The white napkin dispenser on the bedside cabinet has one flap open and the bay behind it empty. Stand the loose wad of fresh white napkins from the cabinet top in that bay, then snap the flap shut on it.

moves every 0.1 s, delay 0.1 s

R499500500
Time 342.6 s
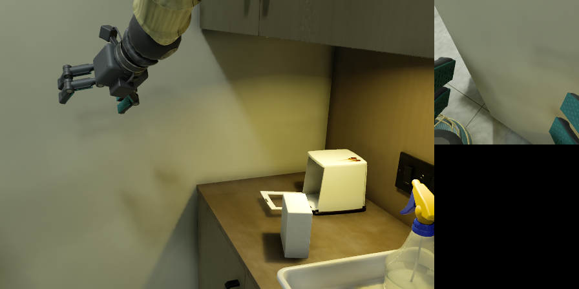C519 R441547443434558548573531561112e505464308

R499502500
R500509500e500509500
R500518500e500518500
R500524500e501523501
R500523501e501521501
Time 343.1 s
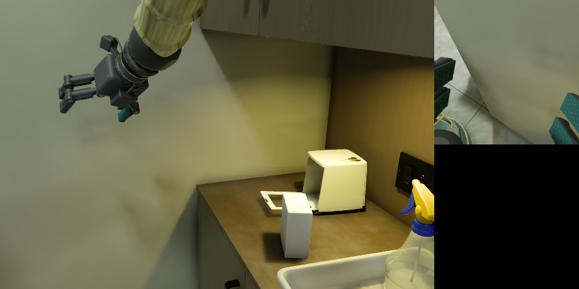C519 R441553443434558548573531561112e505469308

R499521500e500521501
R499520500e500520500
R499518500e499519499
R500512500e498516498
hold
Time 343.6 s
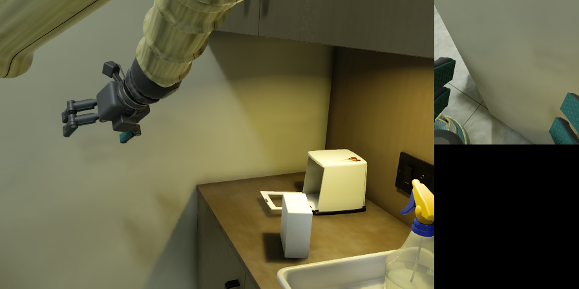C519 R441563443434558548573531561112e505480308

hold
hold
hold
hold
R505501500500505499500
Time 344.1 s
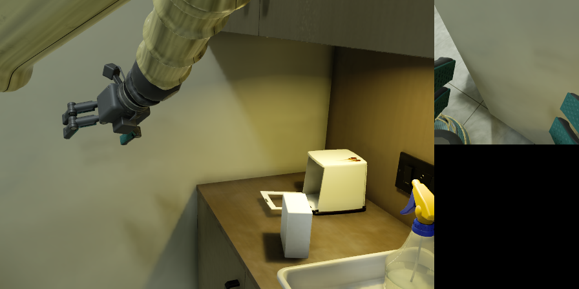C519 R441564443434558548573531561112e505482308

R512503499500510498500
R517504498500513497500
R521506498499516497500
R523506498499517497500
R523506498500518497500
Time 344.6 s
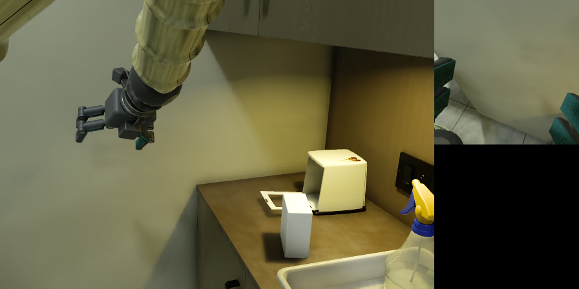C519 R450567442449560561586529543112e501477303

R523506498500518496500
R523506497499518496500
R523505498499518496500
R522505498499518496500
R523506498499518497500
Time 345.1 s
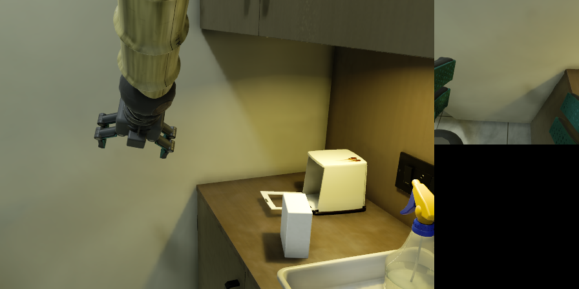C519 R461570440473563573596524515112e492465300

R523506498499517497500
R524506497499518496500
R523506497499518496500e476476520
R522506498499518496500e476478523
R523506498500518496500e477480526
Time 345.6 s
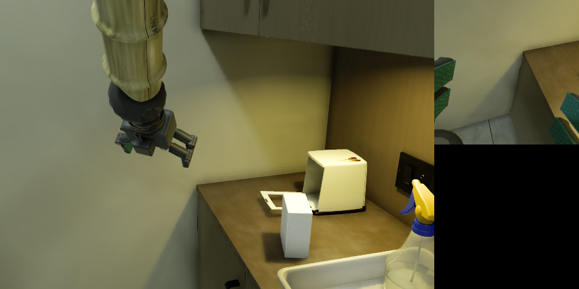C519 R476573439505565576596518479112e481453307

R523506497500518496500
R523506497499517496500
R523506497499518496500
R522505498499518497500
R522506497499518497500
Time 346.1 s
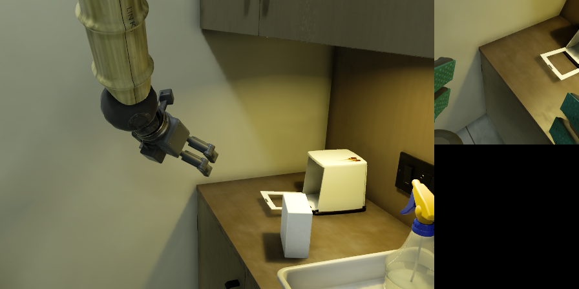C519 R489577436533564569585512448112e470444321

R522506497499518496500
R522506498500518496500e483496535
R522506498500517497500e491501530
R523507497499518497500e489501532
R523506497499518497500e483501537
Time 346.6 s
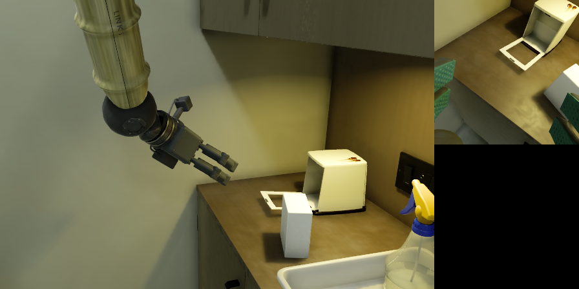C519 R502580434557562553563507423112e461441339

R522506497499518497500
R522505497499518496500
R522506497499518496500
R522507497499517497500
R521506497499517497500
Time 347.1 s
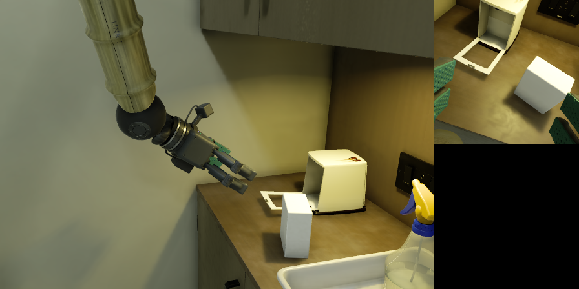C519 R515583432576559529534502406112e452443358

R522506497499518497500e485511537
R522506498500518497500e487513536
R521506498500517496500
R517505497499515497500
R513504498499511498500
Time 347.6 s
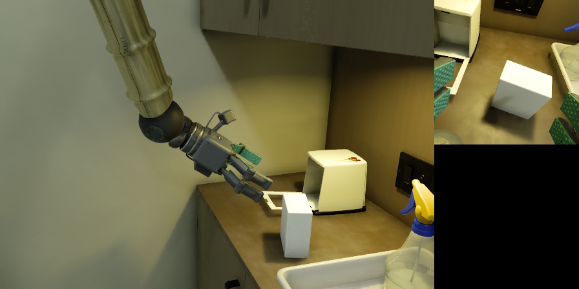C519 R527586430584554502502501400112e447449376

R507501499500506499500
hold
hold
hold
R505513488
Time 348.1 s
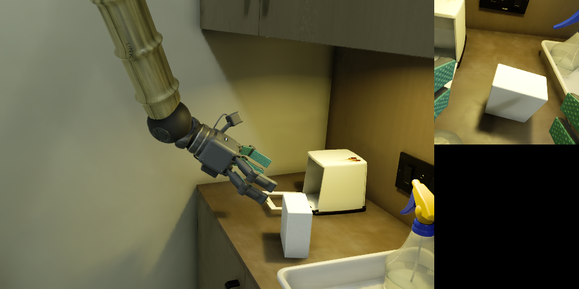C519 R530587429585553495494500400112e447452381

R510526477
R512534483
R511534494e518524516
R511529500
R511522500
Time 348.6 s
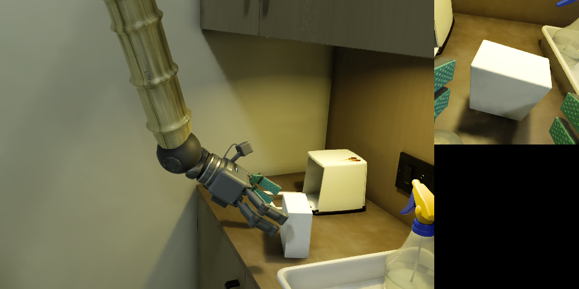C519 R535602423585553495494500400112e456460384

R508512499
hold
R499499500
R499499500500500500469
hold
